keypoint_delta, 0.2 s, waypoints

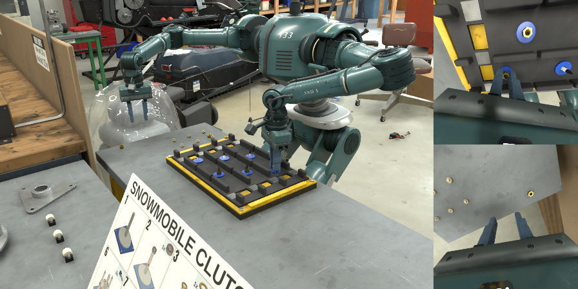R -309 484 1381, 0 100 0, -95 0 -32, 39. L 147 536 1054, 0 100 0, -25 0 97, 14. Base. Camera 585, -2 40 92, 100 5 0

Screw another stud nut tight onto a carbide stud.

L500500500496500515503500485 B500500500
